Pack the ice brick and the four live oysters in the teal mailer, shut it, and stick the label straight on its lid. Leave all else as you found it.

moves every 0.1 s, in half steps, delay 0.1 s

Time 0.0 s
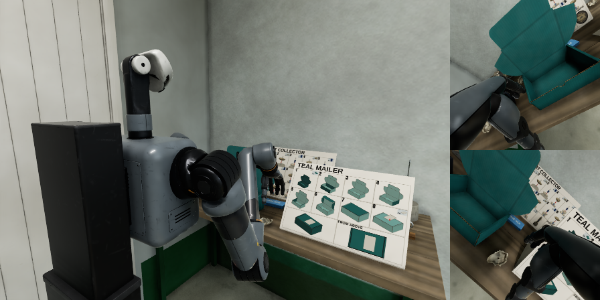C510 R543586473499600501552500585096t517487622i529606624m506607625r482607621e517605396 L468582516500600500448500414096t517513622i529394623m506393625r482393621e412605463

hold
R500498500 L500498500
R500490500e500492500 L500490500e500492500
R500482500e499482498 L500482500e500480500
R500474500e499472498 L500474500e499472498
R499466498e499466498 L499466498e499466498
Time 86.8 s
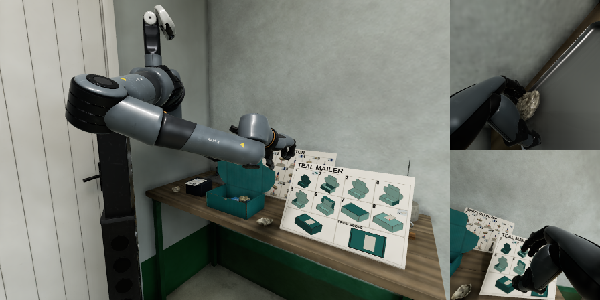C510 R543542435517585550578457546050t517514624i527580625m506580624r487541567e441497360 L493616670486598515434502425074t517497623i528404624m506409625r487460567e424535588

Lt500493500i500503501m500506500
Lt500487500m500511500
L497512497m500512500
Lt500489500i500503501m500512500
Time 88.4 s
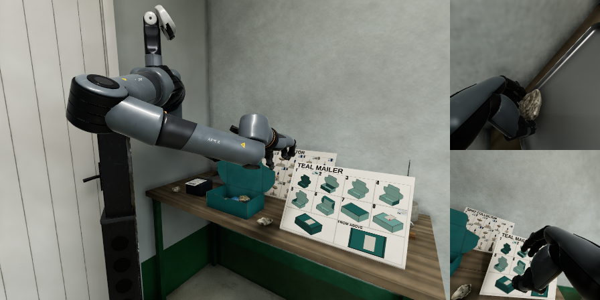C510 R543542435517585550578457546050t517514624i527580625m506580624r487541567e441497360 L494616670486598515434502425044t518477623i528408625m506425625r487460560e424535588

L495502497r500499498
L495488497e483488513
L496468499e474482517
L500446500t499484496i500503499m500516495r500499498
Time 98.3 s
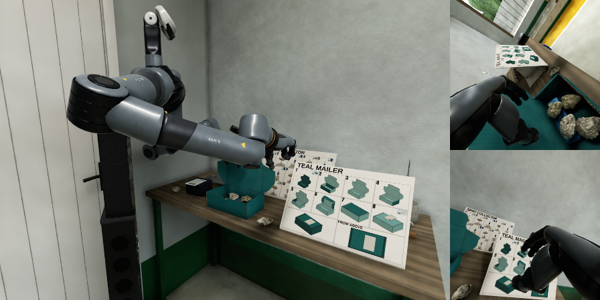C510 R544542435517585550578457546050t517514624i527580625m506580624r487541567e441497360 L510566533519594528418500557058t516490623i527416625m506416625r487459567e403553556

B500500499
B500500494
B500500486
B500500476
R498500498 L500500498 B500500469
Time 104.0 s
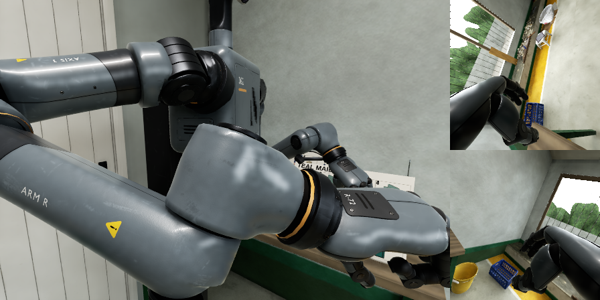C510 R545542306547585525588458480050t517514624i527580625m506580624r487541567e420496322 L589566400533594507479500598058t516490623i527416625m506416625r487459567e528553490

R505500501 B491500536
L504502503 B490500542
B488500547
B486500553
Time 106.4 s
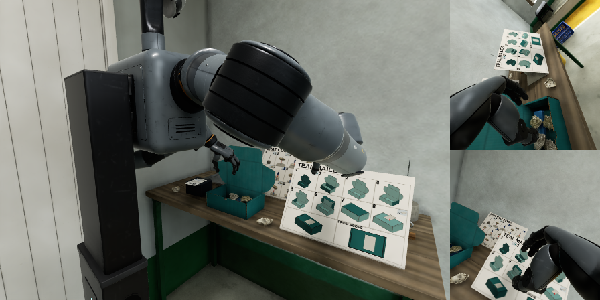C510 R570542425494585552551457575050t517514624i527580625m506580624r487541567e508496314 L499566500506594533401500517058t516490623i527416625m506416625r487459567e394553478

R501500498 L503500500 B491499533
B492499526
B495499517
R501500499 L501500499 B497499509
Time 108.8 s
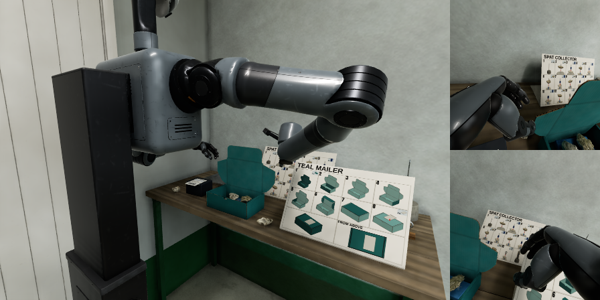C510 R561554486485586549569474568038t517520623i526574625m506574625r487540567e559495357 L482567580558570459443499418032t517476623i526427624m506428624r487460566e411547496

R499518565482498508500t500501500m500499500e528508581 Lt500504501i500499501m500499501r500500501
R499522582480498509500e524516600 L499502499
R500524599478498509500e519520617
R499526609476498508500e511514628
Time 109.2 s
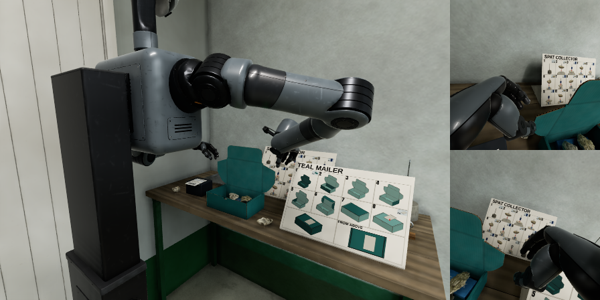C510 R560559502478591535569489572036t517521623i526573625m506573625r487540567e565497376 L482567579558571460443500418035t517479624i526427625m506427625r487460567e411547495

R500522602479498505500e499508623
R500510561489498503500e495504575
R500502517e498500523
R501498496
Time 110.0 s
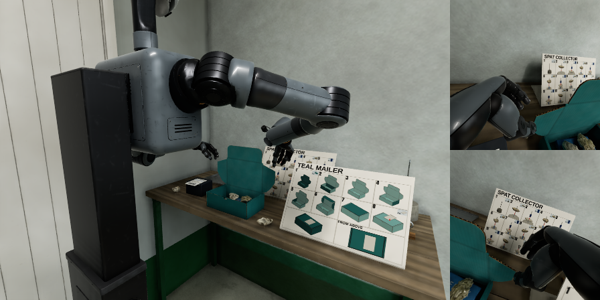C510 R560564518474594523567501574036t517521623i526573625m506573625r487540567e566499400 L482567579558571460443500418036t517479624i526427625m506427625r487460567e411547495

hold
L500500500
hold
hold
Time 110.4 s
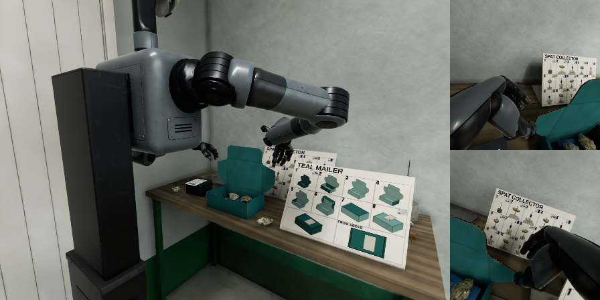C510 R560563519474594523567501574036t517521623i526573625m506573625r487540567e566499400 L482567580558571460443500418036t517479624i526427625m506427625r487460567e411547496

hold
R489532506t500504500i500495500m500495500 L515518484500496500500t500498500i500502500m500502500
R479562510499502499500t500507500i499493500m500492500 L529536470500494500500t501492499i500505499m500504499r500500499
R480562509t500508500i499492500m500492500 L530536471500494500500t500497500i500503500m500502500e502516472
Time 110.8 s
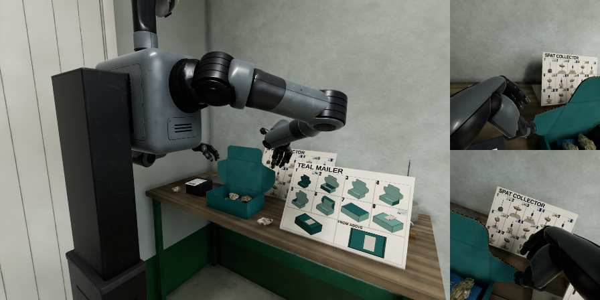C510 R558568520474594522567501574032t517523623i526571625m506571625r487540567e565501401 L484570577559571461445499417034t517478624i526428625m506428625r487460567e412547494

R487544507500504500500t500507499i500497499m500497499r500500499 L526528478t500495500i499506500m500505500e490508485
R492530506500506500500t500499500i500498500m500498500r500500501 L517522485500496500500t499497500e491506486
R493520504500508500500t500502500i500496500m500495500r500500501 L510516490500492500500t500496500i499506500m500505500r500500501e498508484
R493512502500512500500i500497501m500496501r500500501 L504508493500488500500t500496500i499506500m500505500e497510480
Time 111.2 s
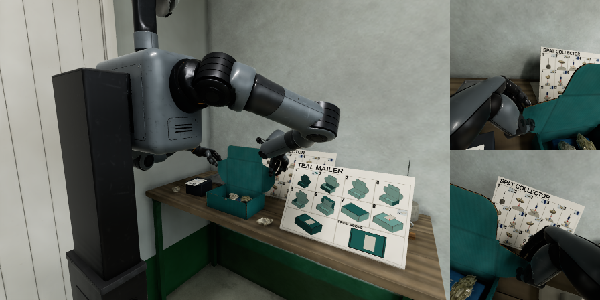C510 R556577521475594523570501571020t517528623i525565624m506565624r487540567e562508404 L489576573560571463448499415022t517473624i525434625m506433625r487460566e411550489

R497504497501516499500t500503500i500495500m500495500 L501502496500484500500t500496500i499506500m500505500e488510478
R497500494501526499500t500504500i500495500m500495500r500500499 L498500493500474500500t500496500i499506500m500505500e477512470
R494500494500536500500i499494500m500495500 L495500490500462500500t500496500i499506500m500505500e472516457
R490498493500548500500t500503500i500495500m500495500 L493502485501450501500t500496500i499506500m500505500e479520441
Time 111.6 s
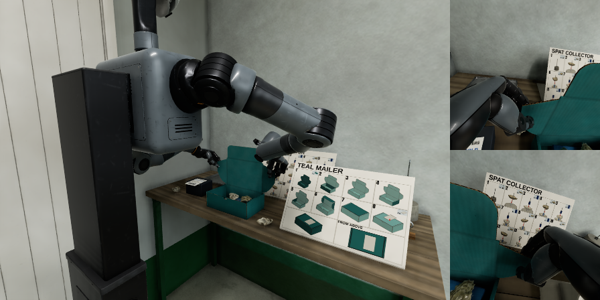C510 R555578521480594527581501559011t517532623i525559625m506559625r487540567e560512405 L490577572565571473463499407012t517468624i525441625m506439625r487460567e408552484

R486500489500558500500t500503501i499494500m500494500 L492500482501442501500t500496500i499507500m500501500e494520428
R481500488500562500500t500501500i499494499m500499499 L494498475501440499500t500495500e509518423
R476502485499558499500t502512496i500494497m500493496r500500499 L494500469501442499500t500495500e519512424
R470502485499550499500t504524490i499490495m500487492r500500497 L496500466500450500500t501493498i499506498m500506498r500500499e522506433
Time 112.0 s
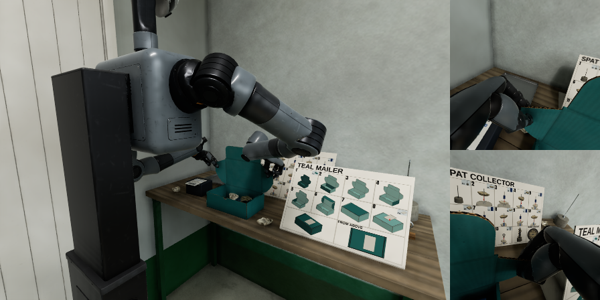C510 R552578519493594533598501519006t516533624i524552624m506558626r487540566e556519409 L488577569570571504506500400004t516464624i524447626m506439625r487460567e406556470

R467502488499544499500t505531486i499488494m500481490 L499500463500458500500t503482492i499513494m500513494r500500497e523502444
R463500493500534500500t505528487i499490495m500481489r500500497 L503502462500466500500t505472486i498519491m500518491e516502454
R460500495500524500500t504521492i499491496m500486493 L507502460500476500500t504477490i499514494m500513494e506500467
R460502501t501506498i500497499m500497499r500500501 L512500461500488500500t501493498i500504499m500502499r500500501e491500483
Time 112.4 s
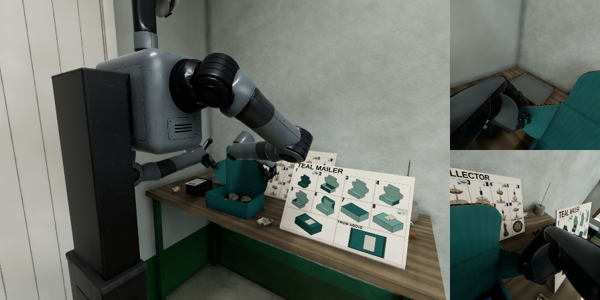C510 R546578516503594534599500490000t516538622i524550623m506555624r487540563e549525416 L487577562566571524535500406000t516460622i524449625m506443624r487460564e410557457

R461502507t500499500i500498499m500503501 L517500464500496500500t500504501i500498500m500495501r500500502e480500498
R462504511499500501500t499498500i500498499m500505501 L522502468t500504501i500498500m500493502e479502508
R469504512499498501500t499500500i500495498m500503501 L521502475500502500500t500502501i500502500m500496502e476502516
R489502506499490501500t499501500i500496499m500501501 L508502494500510500500t500502501i500502500m500498501e463498534
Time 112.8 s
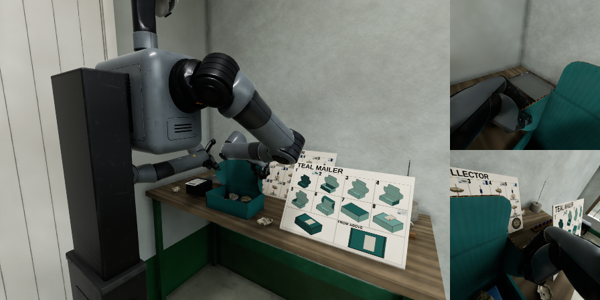C510 R538578517505594534599500486004t517535623i524554624m506557625r487540564e545527420 L490577555565571527538500408006t516463623i524443626m506439625r487460566e406557455

R508502497499480501500t499499499i500498498m500503500 L495502511499520501500t500503500i500500499m500497500e448494550
R520500494500476500500t499492500i501509499m500510500r500500501 L488500522499524501500t501509500i501490499m500492500e445492552
R525496494500474500500t499497500i501505499m500503500 L484498526500526500500t501502500i501492499m500499500
R528492494500472500500t500492500i501511500m500506500r500500501 L481494529500528500500t501505500i501487498m500496500
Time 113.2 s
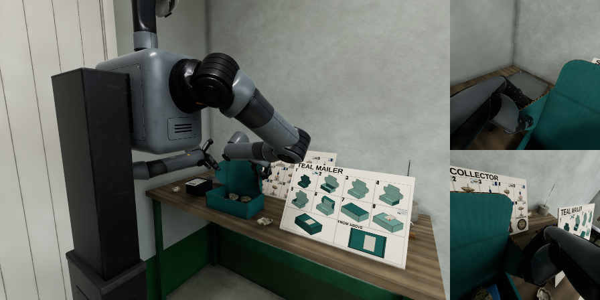C510 R540578517500594534600500500013t516531623i525558623m506563625r487540565e548526417 L489577557568571518525500403016t516469624i525438626m506434625r487460566e397556464

R529492492500472500500t500490501i501515500m500508500r500500501 L481494529500528500500t500508500i501489496m500493499
R518494495500482500500t501492501r500500501 L486494517500518500500t500510499i501491498m500490499
Ri501507501r500500501 Lt500507500i500497501m500494500
Ri500500501 Lm500499500
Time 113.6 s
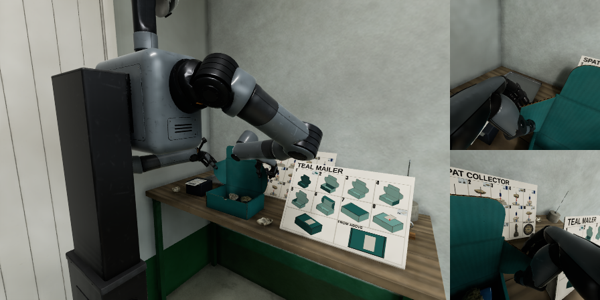C510 R545577516495594533599500516035t517521624i526574624m506571625r487540566e554522410 L486576561570571506509500400035t516478623i526426623m506426625r487460566e387553474

Lm500502500
hold
Li500501500
R499500499 L500500497
R500500497 L500498497
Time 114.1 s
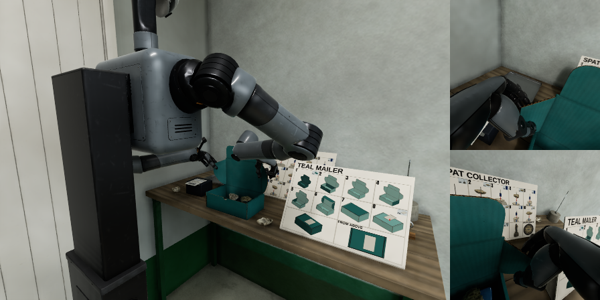C510 R545577516495594533599500516034t517521624i526572624m506572625r487540566e554522410 L486576561570571507509500400034t517479624i526428625m506428625r487460566e387553474

hold
hold
hold
R507470490500492500500e518478484 L479480505500506500500
R514440483500484500500e532462467 L461456507500512500500
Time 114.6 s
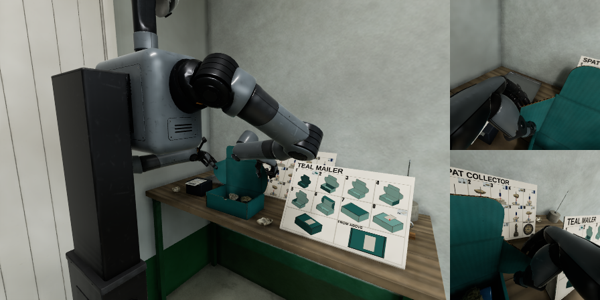C510 R545577515495594533599500516034t517521624i526572624m506572625r487540566e554522410 L486576561570571507509500400034t517479624i526428625m506428625r487460566e387553474

R518436490503470497500e533458460 L469438495506514508500
R520448502505456491500t500498500i500502501m500502500e530456460 L491428480513516518500
R523464514504446487500m500503500 L527416468523516528500
R525480523502438486500i500501500 L557414460528514535500
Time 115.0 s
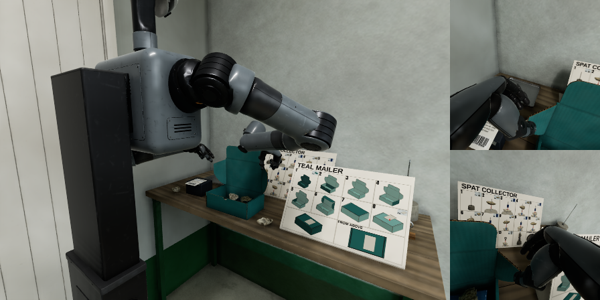C510 R548565514490594533593496537035t517521624i526573625m506572625r487540566e561513402 L480563560566575503499506400034t517479624i526428625m506428625r487460566e377547480

R525492529501436487500t500495500i500504500m500505500 L578418461527514539500
R519498529498438487500t500499500i500501500m500501500e514460500 L588426465525516540500e583478593
R513502527495444490500t500494500i501506500m500506500e513454515 L593436472519520541500
R511504527493452493500t500499500i500501500m500501500 L594448479511522541500
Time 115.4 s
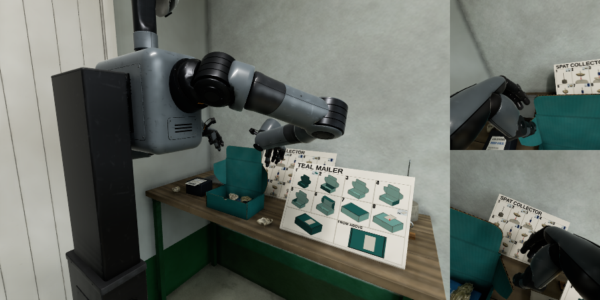C510 R553562519486595527565488575043t517517624i526576625m506577625r487540566e564505399 L495546551543589515484524404034t517479624i526428625m506428625r487460566e390544496

R509506525491458495500t500493500i501506500m500506500 L596460483500528541500
R508508521490462496500t500499500i500501500m500501500 L592474488493534543500
R506508520491468497500t500494500i501506500m500506500 L579492495484540540500
R505508515493472499500t500499500i500501500m500501500 L562506501480542533500
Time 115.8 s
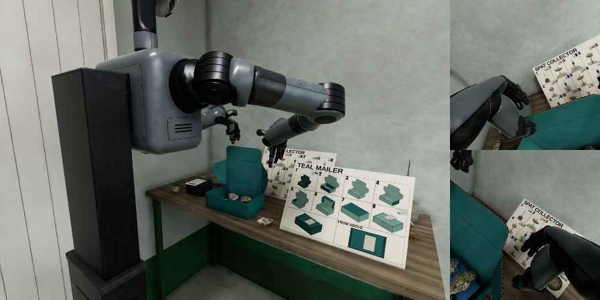C510 R555564524483597515535491593052t517513624i527581625m506581625r487540566e566495406 L515537547515598511457517411034t517479624i526428625m506428625r487460566e415534511

R502508513493474499500t500494500i501506500m500506500 L534506502486528517500
R499506513493478499500
R497502509494486500500
hold
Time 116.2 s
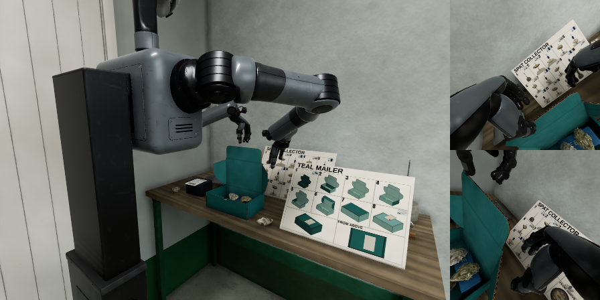C510 R556566527482598507516496599061t517508624i527586625m506586625r487540566e565489414 L523538547499600500438499421034t517479624i526428625m506428625r487460566e425527515

hold
hold
L503500500
hold
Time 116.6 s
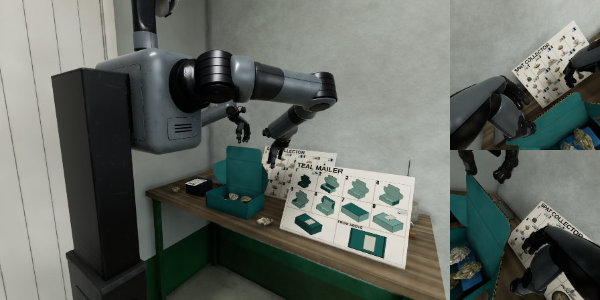C510 R556566527481598505513498599064t517507624i527587625m506587625r487540566e564489415 L523538547500600500439500421034t517479624i526428625m506428625r487460566e425527515

L498516496500498500500t500494500i500505500m500505500
L497546489501496501500
L497558486t500490500i499510500m500510500
L500550492500498500500t500495500i499506500m500505500
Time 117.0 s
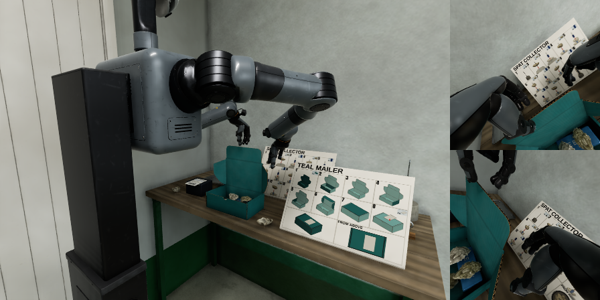C510 R556566527481598505514498599064t517507624i527587625m506587625r487540566e564489415 L523543546500600500440500420027t517475624i525432625m506431625r487460566e424529514

L500534497t500495500i499506500m500505500
L497516497503500497500t500495500i499506500m500505500
L497502497506500497500t500495500i499506500m500505500
L497498497506500497500t500495500i499506500m500505500
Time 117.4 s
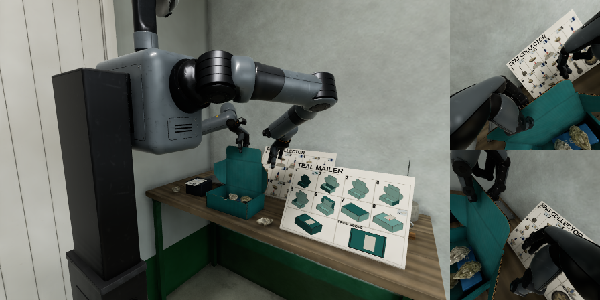C510 R556566527481598505514498599064t517507624i527587625m506587625r487540566e564489415 L523551545501600501441501420013t517468624i525439625m506438625r487460566e422532512

L494500492515500490500t500495500i499507500m500505500
L487504485529500478500t500494500m500505500
L482506478539500471500t500494500i500503499m500506500e429530479
Re500496503 L480508475544500468500t501493497i500506497m500503498
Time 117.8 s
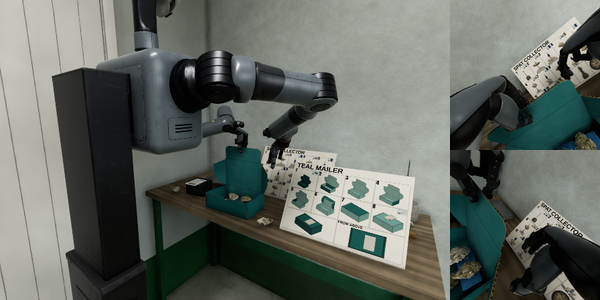C510 R556566527481598505514498599064t517507624i527587625m506587625r487540566e564489415 L522551544510599514441517421001t517462624i524446626m506445625r487460566e416535510

L478514474544500468500t502482492i499512495m500508495r500500498
L480518475543500469500t504472485i499518492m500513491r500500497
L481522476544500468500t504470485i498519492m500514492
L481526476544500468500m500514492r500500497e454516467
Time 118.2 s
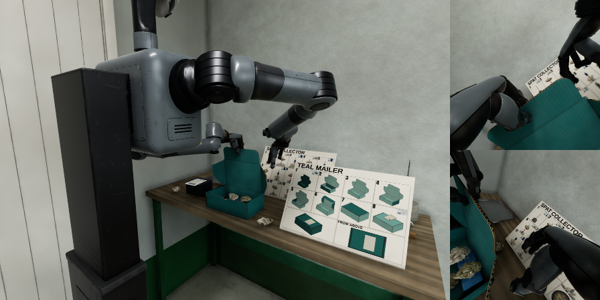C510 R556566527481598505514498599064t517507624i527587625m506587625r487540566e564488415 L518552539532584545450555433000t517460623i524446625m506446624r487460565e401542503

L482532478543500469500r500500497e465508478
L484538482543500469500i498520491e483504486
L487546485543500469500t505472486r500500497e498502496
L490552490543502469500
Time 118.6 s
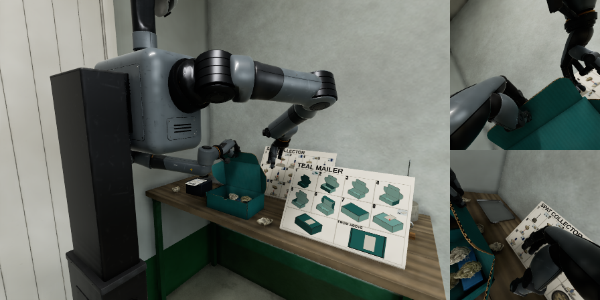C510 R555566526481598505514497599064t517507624i527587625m506587625r487540566e564488415 L514555534549554568468584456000t516459622i524446625m506445624r487460561e394544497

R503504503500500500500 L493556493543502469500
L494558497543500469500t505473487m500515492r500499498
L499556501542500471500
L502554504536500474500
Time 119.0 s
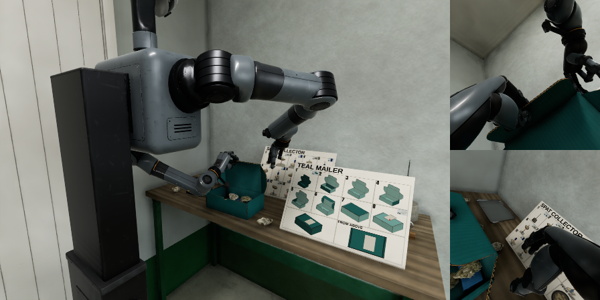C510 R555566527482598505514497599064t517507624i527587625m506587625r487540566e564488415 L513564531559515580491599488000t516459623i524446625m506445624r487459559e401546497

L503548506531500479500t504477490i499516493m500512494r500499499
R500500503 L502514504507500496500t501490497i500506498m500504498r500499500
L499476501482500513500t500499499i500499500m500499500r500500501
L497454500470498523500t500499499r500501501
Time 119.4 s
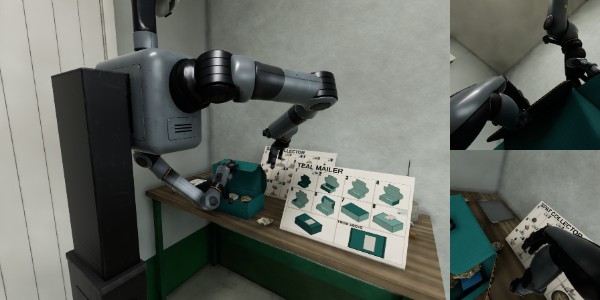C510 R556566527481598505514497599064t517507624i527587625m506587625r487540566e564488415 L513570532559490580506600508000t516461623i524446625m506446624r487458557e415547494

L497442500465498525500t500500499i500499500m500498500
L499448499471500522500t500501500i500499500m500499500
L500472497486502512500t500504500i500496500m500496500
Lt501511500i501492498m500490500r500501504
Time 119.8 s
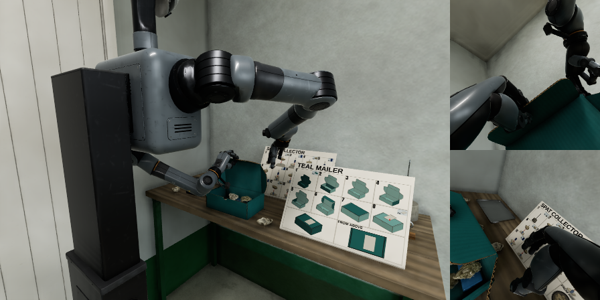C510 R555566527481598505514497599064t517507624i527587625m506587625r487540566e564488415 L513560531558519579488598485002t516462623i524444626m506443624r487459558e399545497

L500498503500500500500t501513500i501487499m500487500r500501506
Li501488499m500491500
Li501494500m500496500r500500504
L499500499r500500503
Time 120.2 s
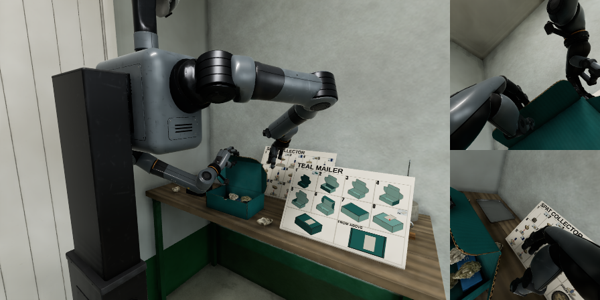C510 R556566527481598505514497599064t517507624i527587625m506587625r487540566e564488415 L513559531558521579487598483026t517474623i525432625m506431624r487460563e397545497

Lt500501501i500501500
L498498496
L477478478492502506500
L452456463479506513500
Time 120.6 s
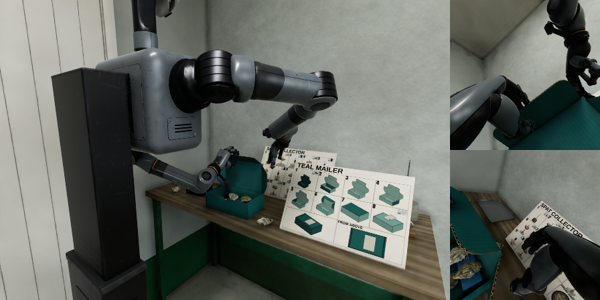C510 R556566527481598505514497599064t517507624i527587625m506587625r487540566e564488415 L512559531558521579487598484029t517476624i526430624m506430624r487460566e397545497

L439464489469514521500
L437484531462522525500t500502500i500498500m500498500
L445498567460526528500t500503500i500497500m500497500
L460504589460528528500t500502500i500498500m500498500e434398553
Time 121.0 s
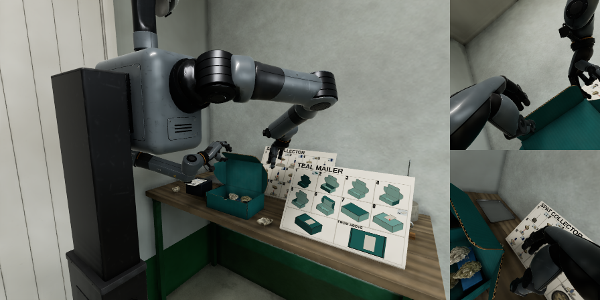C510 R555566526481598505514497599064t517507624i527587625m506587625r487540566e564488415 L501553530560546565470589465029t517476624i526430624m506430624r487460566e377536499

L473506590462526525500t500505500i500495500m500495500e456400552
L478506584464522524500t500502500i500498500m500498500e476412543
L481508575467522524500t500507500i501494500m500494500e491422538
R500498497 L482508568467524524500t500501500i500499500m500499500e504424540
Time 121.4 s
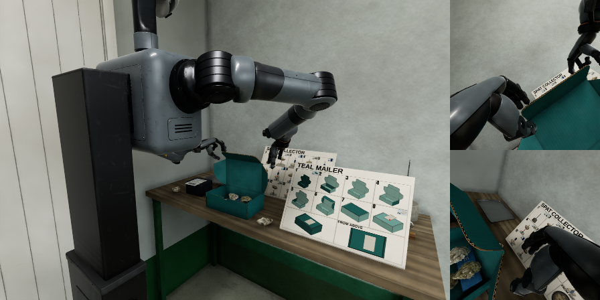C510 R556567527481598505514497599064t517507624i527587625m506587625r487540566e564488415 L493556548558574535445567450038t517480624i526426624m506426624r487460566e366515510

L486512564465524525500t500506500i501494500m500494500
L492516564465524525500t500501500i500499500m500499500
L499518559467524524500t500507500i501494500m500494500
L503518555468522522500t500501500i500499500m500499500
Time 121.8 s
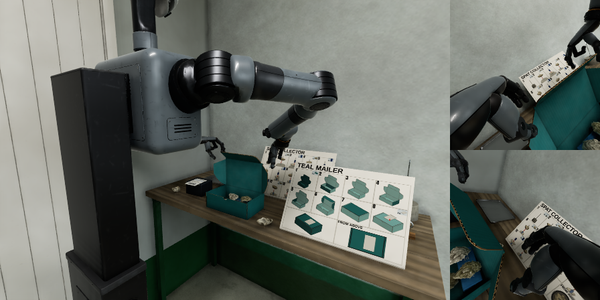C510 R555566527482598505514497599064t517507624i527587625m506587625r487540566e564488415 L490560561546589504425541448047t517485624i526421625m506421625r487460566e371500520

L507520548471520522500t500506500i501494500m500494500
L512520542474518522500t500506500i501494500m500494500
L515520539476516519500
L515518536479516516500
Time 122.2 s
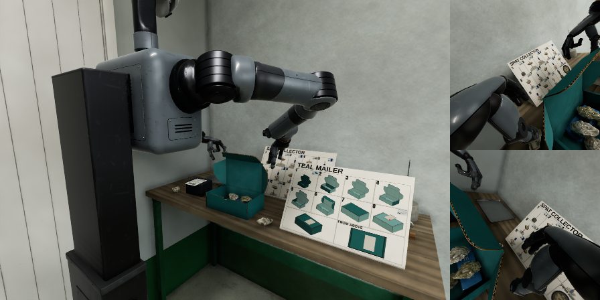C510 R556566527482598505514497599064t517507624i527587625m506587625r487540566e564488415 L491564572529593477412516454057t517490624i527416625m506416625r487460566e387492529

L510512521486510512500
hold
L497500500501500501500
hold
